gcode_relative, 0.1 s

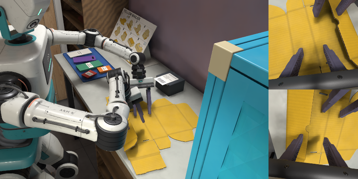R 463 -59 52, 30 4 -95, 95 12 30, 61. L 520 41 19, 1 -51 -86, -100 -1 -1, 59. Base. Camera 286 -852 780, 17 81 -56, 98 -19 2

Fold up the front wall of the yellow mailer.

T1 G91 G1 X1.4 Y0.3 Z-6.5 A-0.3 B0.6 C-0.1 S60.1
T2 G91 G1 X0.0 Y0.0 Z0.0 A0.0 B0.0 C0.0 S59.7
